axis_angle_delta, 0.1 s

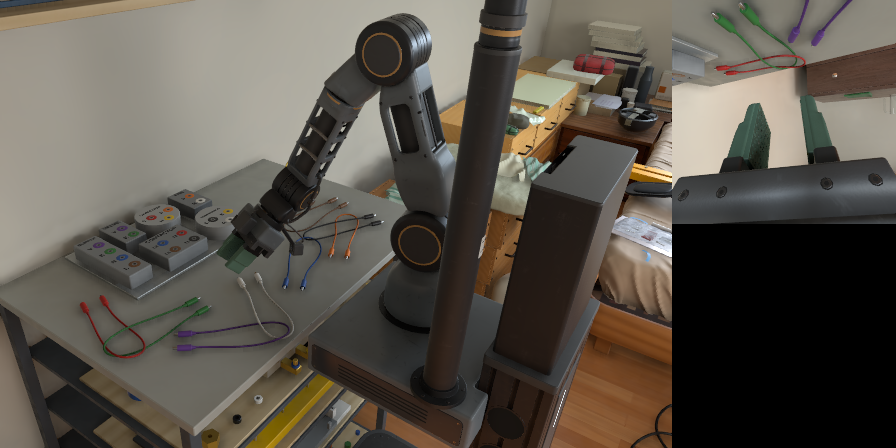R 399 155 144, 34 64 -69, -92 38 -10, 31. Base. Camera -283 806 772, 48 -72 -50, -82 -58 4

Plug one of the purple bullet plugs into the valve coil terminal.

position: -0.1 5.1 -1.8; rotation: 0.42 0.20 -0.88 9.0
base: 0.0 0.0 0.0
